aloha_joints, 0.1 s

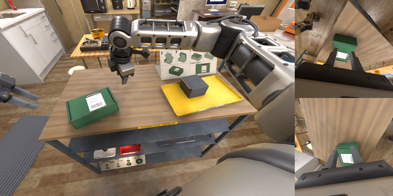R joints 91 31 -89 98 72 -81 -29, 525 -95 1040, 37 4 -93, -92 -11 -37, 40. L joints 76 48 -68 76 99 -84 -57, 536 239 1023, 6 -42 -91, 99 13 0, 40. Torso joints 466. Base. Head -24 47. Camera 113 -32 1339, 62 -28 -73, -41 -91 0
[1.324, 0.838, -1.194, 1.328, 1.728, -1.472, -0.990, 0.36, 1.585, 0.547, -1.545, 1.707, 1.253, -1.410, -0.511, 0.36, 0.466, 0.000, 0.000, 0.000, -0.418, 0.819]

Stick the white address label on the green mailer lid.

done
